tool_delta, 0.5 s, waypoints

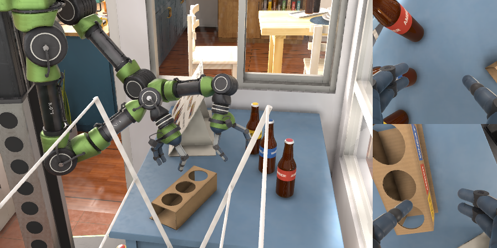R -76 802 1239, 1 100 -2, -78 2 62, 65, tips 0 -41 141, 12 41 142, -12 41 142. L 155 799 1315, 45 86 -26, -88 37 -30, 80, tips 0 50 146, 12 -47 147, -12 -47 147. Camera 1730, -1 46 89, 100 3 0

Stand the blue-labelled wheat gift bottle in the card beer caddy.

R594545531505506514499t500500500i500500500m500500500 L507400403501491440482t500490500i500507500m500507500
